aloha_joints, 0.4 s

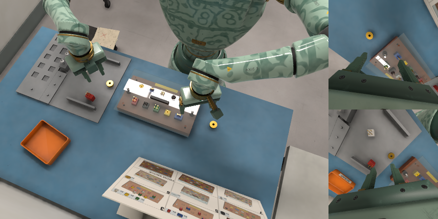R joints 76 56 -55 111 134 -137 -129, 472 -297 939, -1 0 -100, -77 64 1, 41. L joints 122 20 -116 102 130 -82 129, 476 68 928, 0 0 -100, 51 -86 0, 88. Torso joints 256. Base. Camera 811 74 1671, -37 -13 -92, -31 95 -1
[2.135, 0.347, -2.017, 1.782, 2.273, -1.430, 2.243, 0.80, 1.318, 0.983, -0.952, 1.945, 2.336, -2.396, -2.249, 0.37, 0.256, 0.000, 0.000, 0.000]

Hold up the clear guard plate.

[2.040, 0.096, -1.895, 1.582, 2.293, -1.518, 1.943, 0.80, 1.289, 0.979, -0.950, 1.926, 2.276, -2.362, -2.213, 0.37, 0.256, 0.000, 0.000, 0.000]
